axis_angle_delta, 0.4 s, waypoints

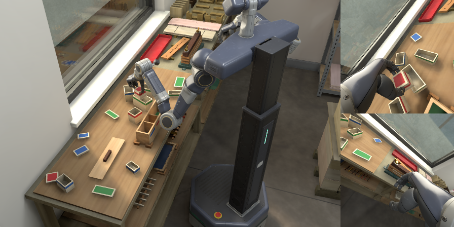R 443 -360 1031, 0 0 -100, 91 42 0, 43, tips 15 17 125, 23 76 125, 7 76 125, -10 41 66, -22 39 60. L 483 301 961, -5 -8 -100, -100 0 5, 41, tips 16 -19 124, 24 -75 125, 6 -75 125, -10 -43 56, -22 -42 51. Base. Camera -845 1194 2117, 59 -49 -64, -65 -76 -2

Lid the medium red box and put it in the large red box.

right position: 0.0 0.0 0.0; gripper: 4.3; thumb: 0.0 0.1 0.0; index: 0.0 0.0 0.0; middle: 0.0 0.0 0.0; ring: 0.0 0.0 0.0; little: 0.0 0.0 -0.1
left position: -5.3 8.4 -1.4; rotation: -0.15 0.26 0.95 6.8; gripper: 2.6; thumb: 0.1 -2.1 -0.5; index: -0.1 1.0 -0.2; middle: 0.0 1.1 -0.3; ring: 0.0 0.1 0.0; little: 0.0 0.0 0.0
base: 0.0 0.0 0.0
